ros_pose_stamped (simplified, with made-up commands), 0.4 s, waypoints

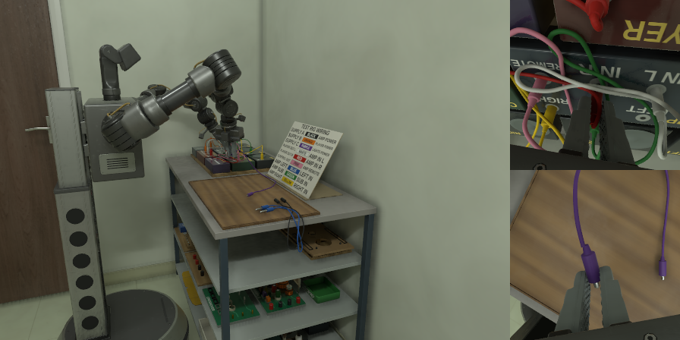R 504 -55 169, 15 20 -97, 68 -73 -4, 12. L 624 425 99, 50 -9 -86, 18 98 0, 11. Base. Camera 39 -1516 501, 35 90 -26, 93 -36 0
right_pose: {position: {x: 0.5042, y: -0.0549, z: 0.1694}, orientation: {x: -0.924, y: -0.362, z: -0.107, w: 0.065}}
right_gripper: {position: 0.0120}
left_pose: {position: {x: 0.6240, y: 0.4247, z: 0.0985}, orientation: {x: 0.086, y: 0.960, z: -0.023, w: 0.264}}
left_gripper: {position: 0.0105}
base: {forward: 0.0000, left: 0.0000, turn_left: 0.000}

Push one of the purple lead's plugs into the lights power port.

right_pose: {position: {x: 0.4940, y: 0.0426, z: 0.2147}, orientation: {x: -0.868, y: -0.434, z: -0.213, w: 0.112}}
right_gripper: {position: 0.0000}
left_pose: {position: {x: 0.6239, y: 0.4248, z: 0.0973}, orientation: {x: 0.085, y: 0.961, z: -0.027, w: 0.261}}
left_gripper: {position: 0.0000}
base: {forward: -0.0002, left: -0.0001, turn_left: 0.000}
